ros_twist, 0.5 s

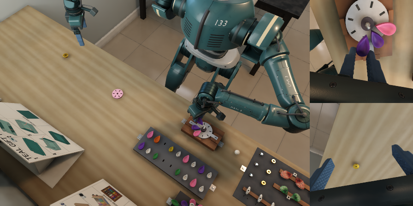R 360 -481 216, 1 0 -100, 76 65 1, 110. L 339 157 72, 0 0 -100, 92 -38 0, 21. Base. Camera 806 255 962, -40 -29 -87, -59 81 1

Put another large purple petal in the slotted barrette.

right_twist: {linear: {x: 0.000, y: 0.000, z: 0.000}, angular: {x: 0.00, y: 0.00, z: 0.00}}
right_gripper: {position: 0.110}
left_twist: {linear: {x: -0.001, y: 0.000, z: -0.008}, angular: {x: 0.00, y: 0.00, z: 0.00}}
left_gripper: {position: 0.016}
cmd_vel: {linear: {x: 0.000, y: 0.000}, angular: {z: 0.000}}
